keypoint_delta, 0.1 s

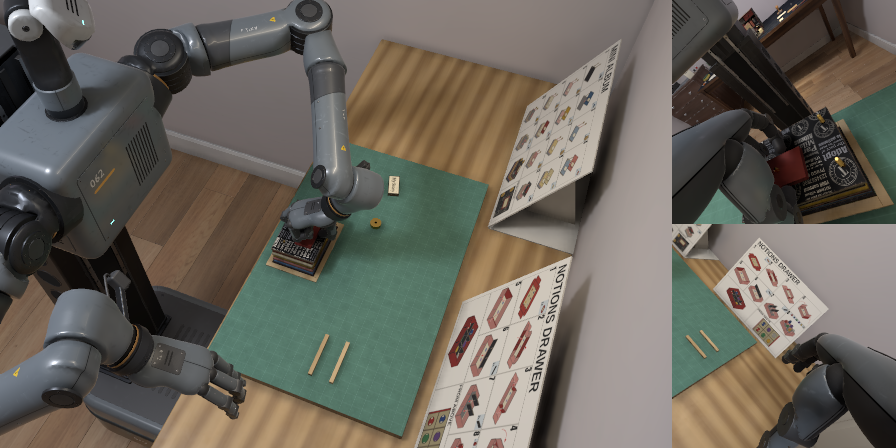R -197 900 367, 0 100 1, 99 0 -13, 96, tips 17 -13 122, 29 106 123, 6 107 125, -18 107 121. L -54 1131 794, 0 100 -1, 99 0 -15, 24, tips 17 -18 107, 26 -73 108, 6 -45 64, -13 -42 57. Base. Camera 1205, 0 81 59, 100 0 0

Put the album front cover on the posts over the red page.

R500500500t500500500 L500500500509500498492500501t501506501i501493501m500500505r500501504 B500500500
